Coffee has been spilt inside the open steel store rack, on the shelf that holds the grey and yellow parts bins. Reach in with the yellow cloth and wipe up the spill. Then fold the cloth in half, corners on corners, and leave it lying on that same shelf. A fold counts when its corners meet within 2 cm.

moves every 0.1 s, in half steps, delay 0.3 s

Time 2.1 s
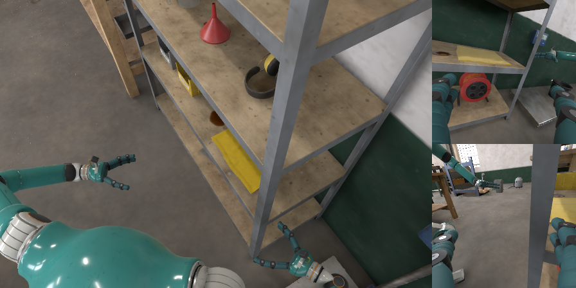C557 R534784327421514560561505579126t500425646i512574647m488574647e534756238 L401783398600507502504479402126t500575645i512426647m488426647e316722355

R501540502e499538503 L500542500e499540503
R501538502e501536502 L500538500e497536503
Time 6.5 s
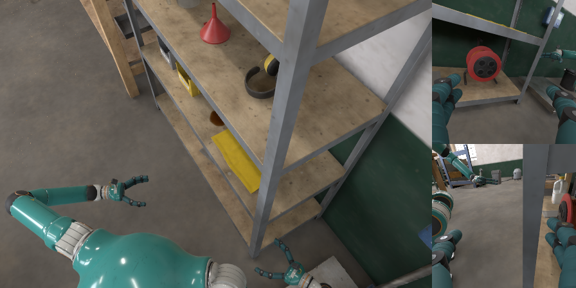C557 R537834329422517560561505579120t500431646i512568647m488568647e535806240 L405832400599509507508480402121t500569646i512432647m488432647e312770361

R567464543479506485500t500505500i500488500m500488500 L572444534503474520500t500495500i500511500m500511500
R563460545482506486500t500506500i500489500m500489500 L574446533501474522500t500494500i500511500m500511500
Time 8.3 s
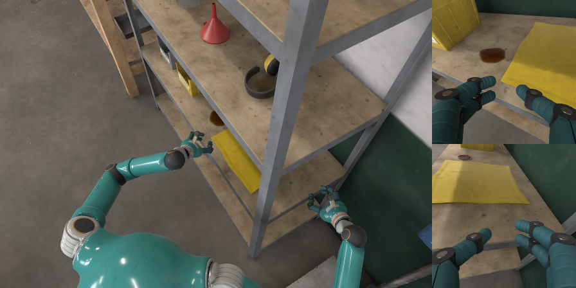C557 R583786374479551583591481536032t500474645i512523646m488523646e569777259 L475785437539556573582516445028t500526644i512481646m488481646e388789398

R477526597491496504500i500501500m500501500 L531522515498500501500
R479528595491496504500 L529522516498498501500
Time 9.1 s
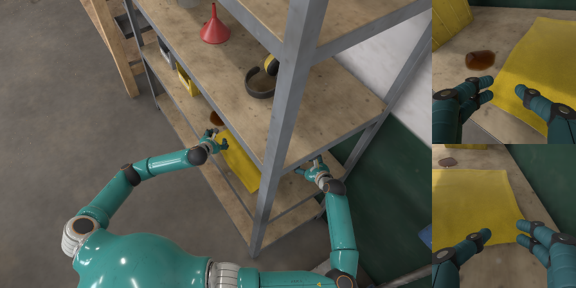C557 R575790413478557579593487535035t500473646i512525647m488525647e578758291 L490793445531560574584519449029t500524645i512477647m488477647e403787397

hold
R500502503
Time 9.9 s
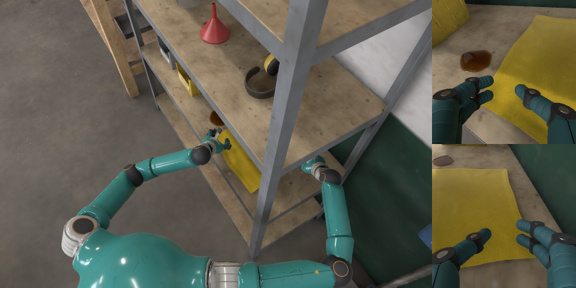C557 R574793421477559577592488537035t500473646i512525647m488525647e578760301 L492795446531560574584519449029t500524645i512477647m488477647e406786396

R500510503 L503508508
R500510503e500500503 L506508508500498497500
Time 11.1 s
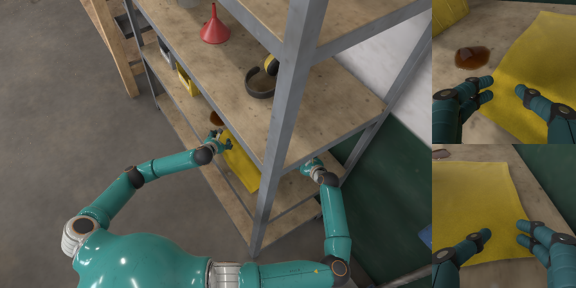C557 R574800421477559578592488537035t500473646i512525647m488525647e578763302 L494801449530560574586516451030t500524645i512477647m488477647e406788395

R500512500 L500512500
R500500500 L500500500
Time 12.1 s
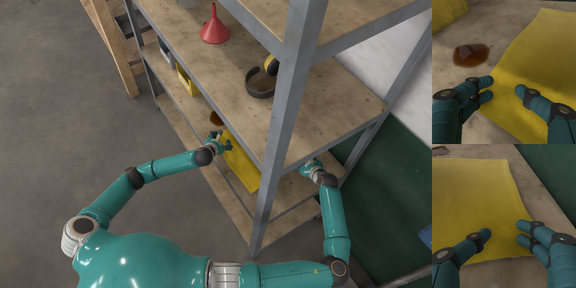C557 R574802421477559578592488537035t500473646i512525647m488525647e577765302 L493802449530560574586517451030t500524645i512477647m488477646e406789395

R498512501 Lt500501501
R501512502
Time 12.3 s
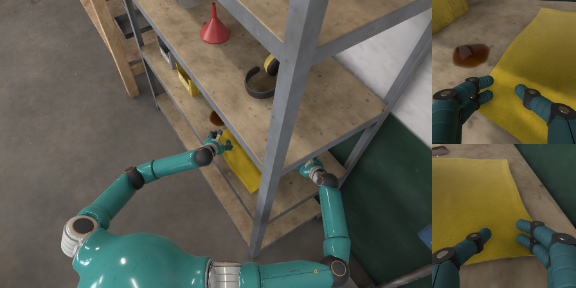C557 R574801421477559578592488537035t500473646i512525647m488525647e577765302 L493802449530560574586517451030t500524645i512477647m488477646e406789395

R502510499498500501500 Lm500499501
R500512500
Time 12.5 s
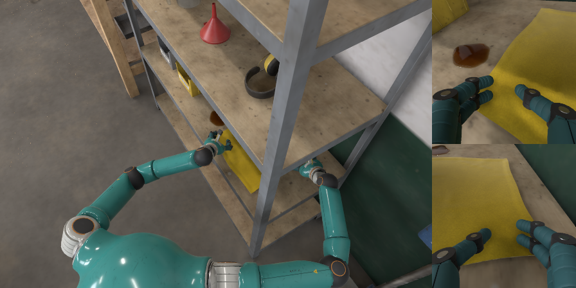C557 R574802421477559578592488537035t500473646i512525647m488525647e577765302 L493802449530560574586517451030t500524645i512477647m488477646e406789395

R500500500500500500500
hold
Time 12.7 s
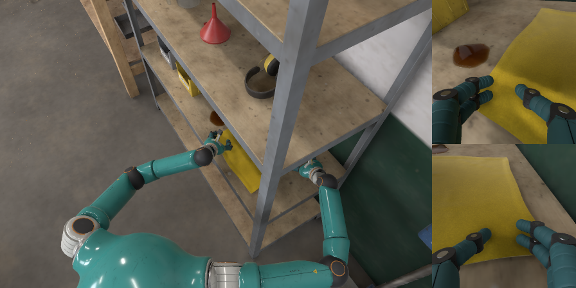C557 R574803422477559578592488537034t500473646i512525647m488524647e577766302 L493802449530560574586517451030t500524646i512477647m488477646e406789395

hold
hold
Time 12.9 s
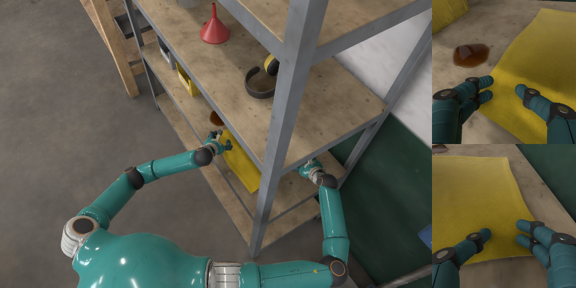C557 R574803422477559578592488537034t500473646i512525647m488524646e577766302 L493802449530560574586517451030t500524646i512477647m488477647e406789395

Lt500500499
Rm500501500
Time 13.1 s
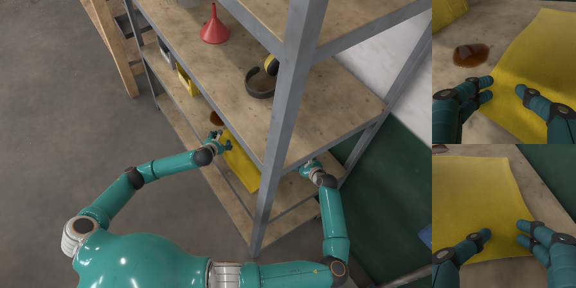C557 R574803421477559578592488537034t500473646i512525647m488525647e577766302 L493802449530560574586517451030t500524646i512477647m488477647e406789395

R500502500 Lm500500499
R500504500 L500504500
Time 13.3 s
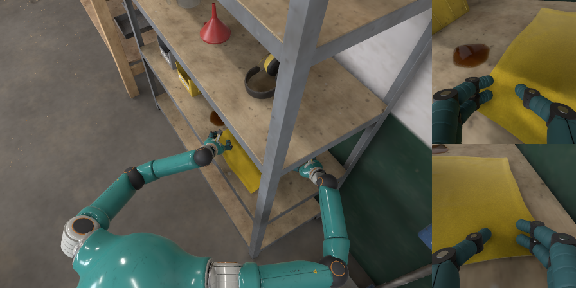C557 R574803421477559578592488537034t500473646i512525647m488525647e577766302 L493802449530560574586517451030t500524646i512477647m488477647e406789395

R496506505 L498506507
R490508510 L494508519502502499500
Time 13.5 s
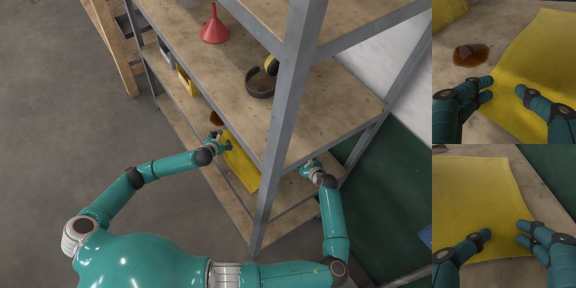C557 R574803421477559578592488537035t500473646i512525647m488525647e577766302 L493802449530560574586517451030t500524645i512477647m488477647e406789395

R481508519501502502500 L486508535502506499500m500500501
R475508526502502503500 L480506547502508499500
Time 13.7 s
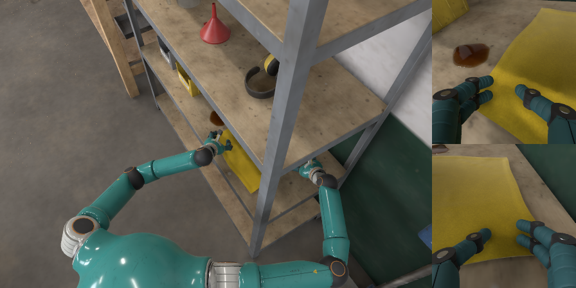C557 R573803422477558578592488537035t500473646i512525647m488525646e577766302 L493803449530560574586517451030t500524645i512477647m488477646e406789394

R471508531502502503500 L479508555502508499500t500500501
R469506533501502502500m500499501 L479508555503508498500
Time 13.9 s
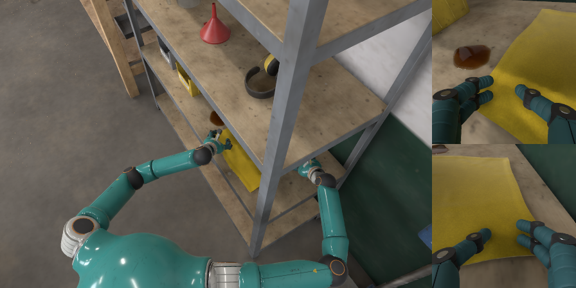C557 R572803423477558578592488537035t500474646i512525647m488526646e577767303 L493803452532559574585517450030t500524645i512477647m488478646e405789395

R469506533501502502500 L477508557503508498500m500498501e471490511
R469508533502502503500 L476508558503506498500e474488512
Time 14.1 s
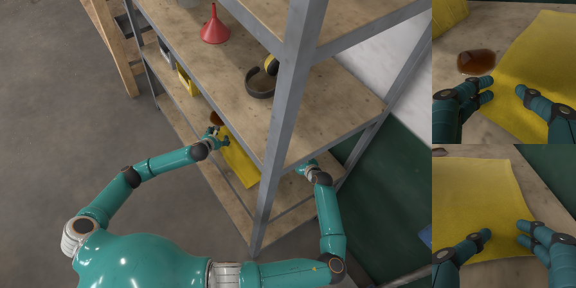C557 R570804426477557579593488536035t500474646i512525647m488526646e577768305 L491803457534558574584517448029t500524645i512477647m488478646e402789396

R469508533502504503500 L478508558503506498500
R468508531502504503500 L478508558503508498500
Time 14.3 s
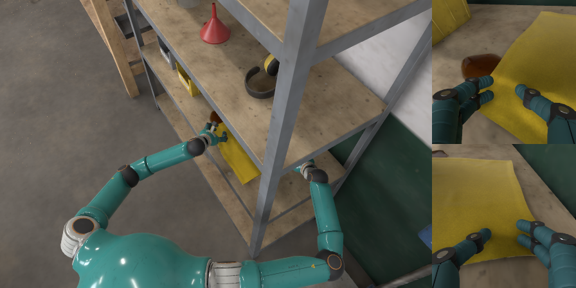C557 R566803429478556580593488535035t500474646i512525647m488526647e576769308 L489803462537557573582517445029t500524646i512477647m488478646e400788397

R467508532504502502500m500498500 L478508558503508498500m500497501
R467508532503502500500 L477508557503508500500
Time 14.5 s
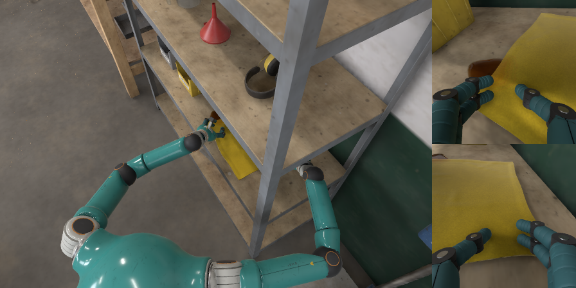C557 R563803433478555581593488533035t500474646i512525647m488526647e575770310 L487803468539555573581517444029t500524646i512477647m488478646e397787398

R469508533501502502500 L479508555503508500500
R470508530502502503500 L479508553503508498500
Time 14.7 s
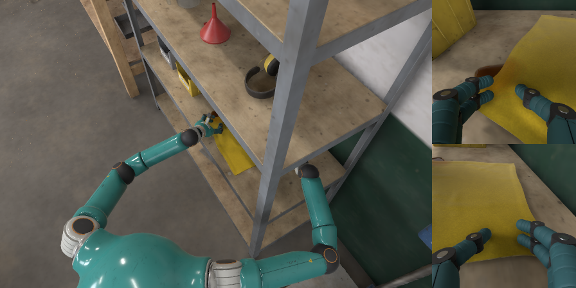C557 R560803436479554582594488532035t500474646i512525647m488526647e574772313 L485803474542554573579517441029t500524646i512477647m488478646e395786399

R476508525m500498500 L482508543m500497501
R483508517500502503500 L485508531502502499500t500500499
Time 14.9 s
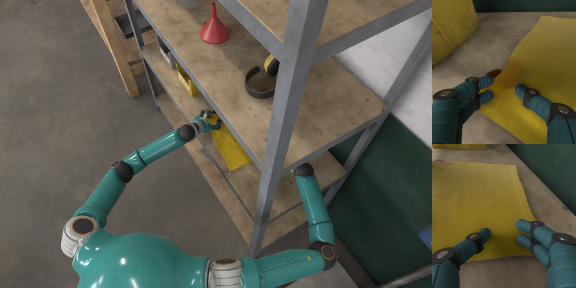C557 R557804439480553583594487531035t500474646i512525647m488526647e573773316 L482803480545553572577518439030t500524646i512477647m488478646e394785399

R490508510 L491508519500502500500
hold
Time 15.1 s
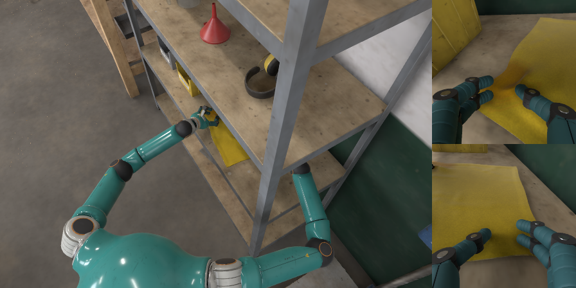C557 R554804442480551583594487530035t500474646i512525647m488525647e572775319 L481803485547552571576518437030t500524646i512477647m488478647e394783400

hold
hold
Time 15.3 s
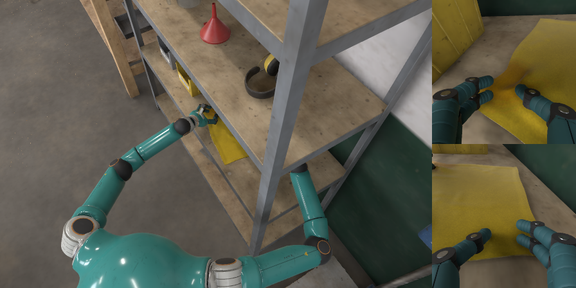C557 R553803444481551584595488529035t500474646i512525647m488525647e571776320 L480803487548551571575518437030t500524645i512477647m488478647e394783400

R500502500 L497496502t500503500i500497500m500493501e494490505
R500494500 L497484500t500504501m500492501
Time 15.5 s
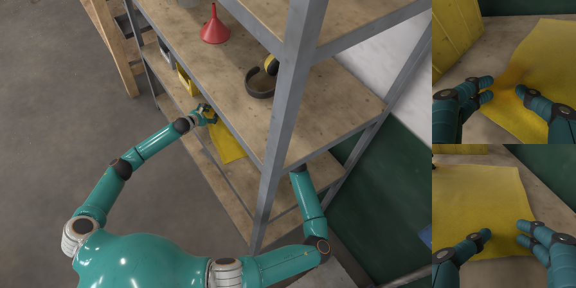C557 R552803444481551584595488529035t500474646i512525647m488525647e571776321 L480803487548551571575518436030t500524645i512477647m488478647e394782401

R500484500 L499466488500502500500i500497500
R503476498500498500500 L503454473498508501500t500501500m500499499
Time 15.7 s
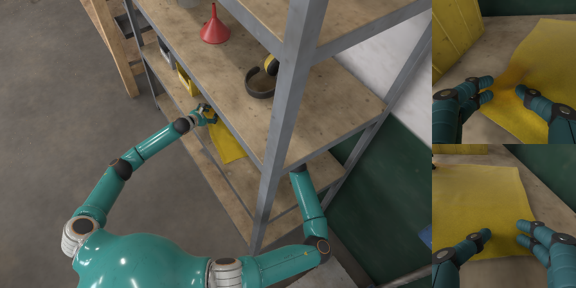C557 R552803444481551584595488529035t500474646i512525647m488525647e571776321 L480803487548551571575518436030t500524645i512477647m488477647e394782401

R510480493499496498500m500500499 L503460450498516504500m500503499
R514488489498496497500m500501500 L506474428498522507500
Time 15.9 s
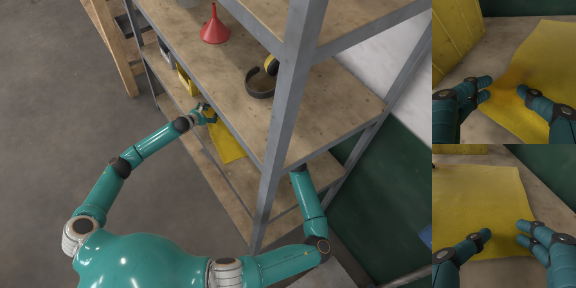C557 R552803444481552583595488530034t500474646i512525647m488524647e571776321 L479801487548552571575518436037t500527645i512475647m488472647e393781401

R516492488496494495500 L505484416496528508500e460496503
R518496487496494495500 L507488412494530509500e460492503
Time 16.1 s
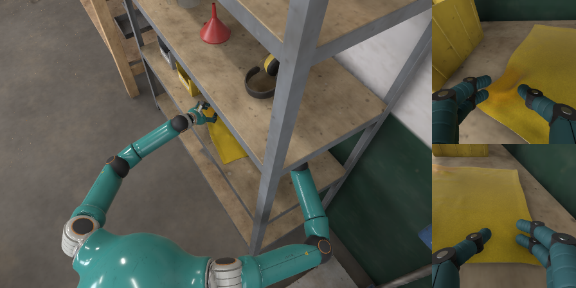C557 R553800444480552583594488530034t500474646i512525647m488524647e571775321 L480795483550552569572518433038t500528646i512474647m488471647e391779402

R518498487498494494500 L508492410494530509500e467494502
R517500485496494495500e507484490 L509498408494530509500t500497500i500503500m500503500e473498500
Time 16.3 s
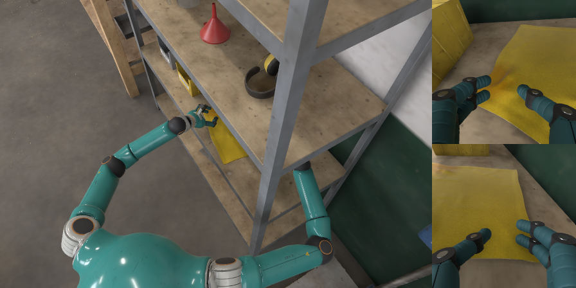C557 R554799442479553582594487532034t500474646i512525647m488524646e572773320 L481793474555554564565519427037t500527645i512474647m488473647e387780402

R515498487496494495500 L508502410494530509500t500495499i500504499m500504499e474498499
R516498488498494497500 L506508411494530509500t500498500i500503500m500503500e479500498
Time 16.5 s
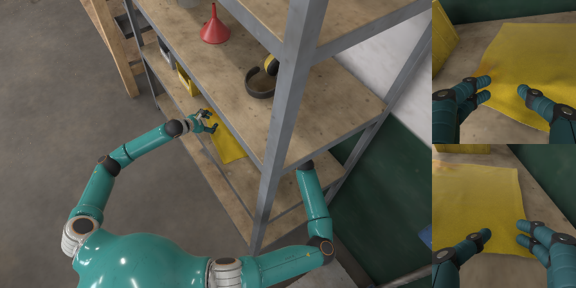C557 R556799441478554581593485535034t500474646i512525647m488525647e572772319 L482792465560557556556520420037t500527645i512474647m488474647e383779402

R516502488498496497500 L506514411495530506500t500494499i500505499m500505499e483504497
R514502489498496497500 L507518412495528506500t500487496i500510497m500510497e488506497
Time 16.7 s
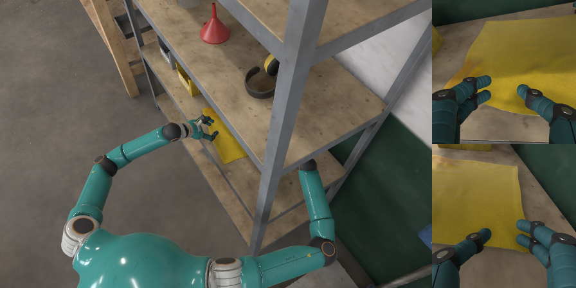C557 R558798439478556580592484537034t500474646i512525647m488525647e573771318 L483791454564560548546520414034t500526645i512475647m488475647e380778403

R513502490498496497500 L507520415496528508500t500498500i500502500m500502500e493506498
R513502490498498497500 L509522421496526508500t500504501i500497501m500497501e496506498
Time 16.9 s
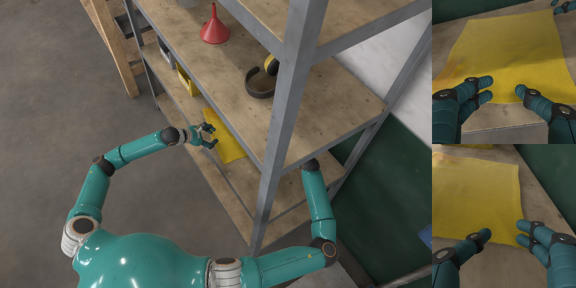C557 R560799438476557579591483539034t500474646i512525647m488525647e574770317 L484793445567563540536520409030t500524645i512477646m488477646e377778402

R508502494499498498500 L506518441495520506500t500508503i500494502
R505502496 L503510463497512502500
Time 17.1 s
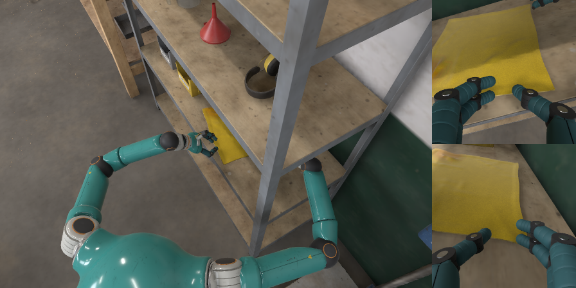C557 R561799437476558578590482541034t500474646i512525647m488525647e574769317 L485794435569565532526520405018t500517643i512482645m488482645e376779402

R503502498 L501506482498506501500
hold
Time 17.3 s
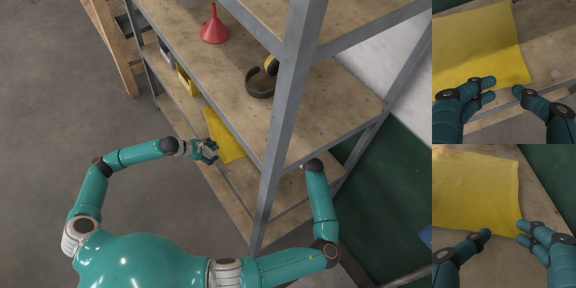C557 R563799436476559577589482541034t500474646i512525647m488525647e574769316 L485797427569567525517519403024t500521644i512480646m488480646e375780402

hold
hold
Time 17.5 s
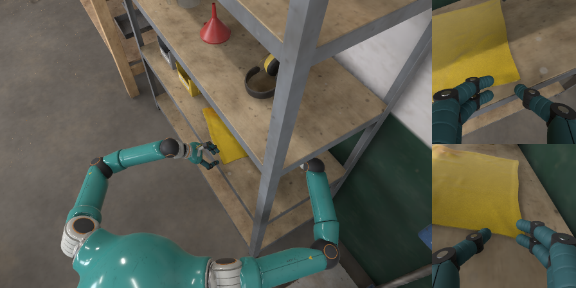C557 R563799435476559577589482542034t500474646i512525647m488525647e574769316 L486798423570568522513518403029t500524646i512478647m488478646e375780401

R502504506499498498500 L512500503500498500500
R505506514 L525504504500496500500
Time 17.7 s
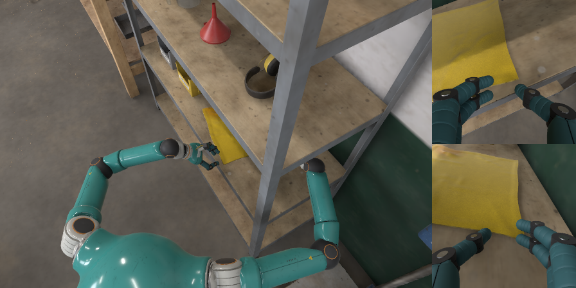C557 R563799435476559577589482542034t500474646i512525647m488525647e574769316 L486798423570568522513518402029t500524646i512478647m488477646e375781401

R507510522500496500500 L536508508500494500500
R507512527502496499500 L542510509500492500500
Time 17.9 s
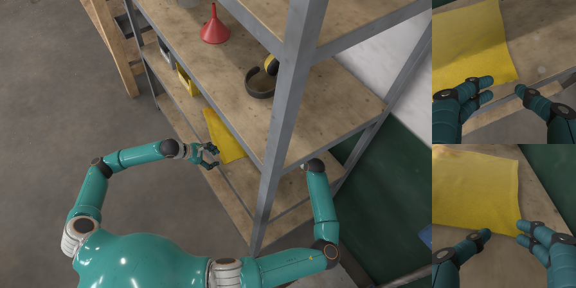C557 R563799435476559577589482542034t500474646i512525647m488525647e574769316 L486798423570568522513518403030t500524646i512478647m488477646e375781401

R507516520 L533512508500492500500
R506516511500498500500 L518514504
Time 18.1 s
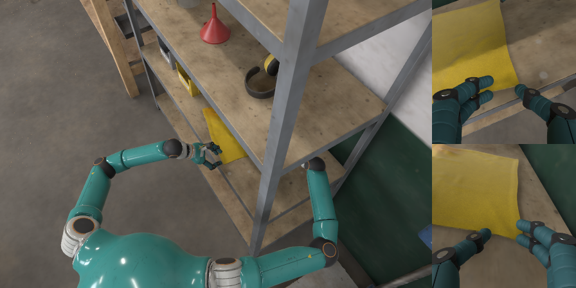C557 R564800437475559577589482543034t500474646i512525647m488525647e574770317 L488798424569568523514518403030t500524646i512478647m488477646e378781402

R501512504 L506512501
R501508502 L502510499
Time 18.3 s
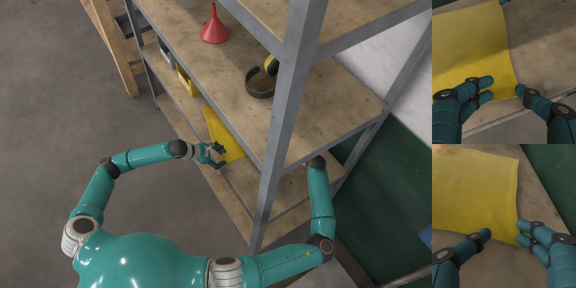C557 R564802440474559577588481544034t500474646i512525647m488525647e572772321 L494800425568569525517518403030t500524646i512477647m488477646e383781402

L500504500
hold
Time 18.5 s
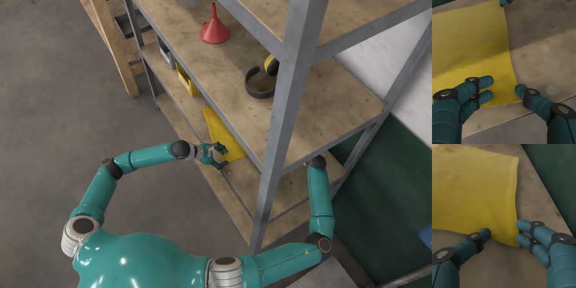C557 R565803441473559576587481545034t500474646i512525647m488525647e571773322 L495801425568569526518518403030t500524646i512477647m488477646e385782401

hold
R500506500499502498500
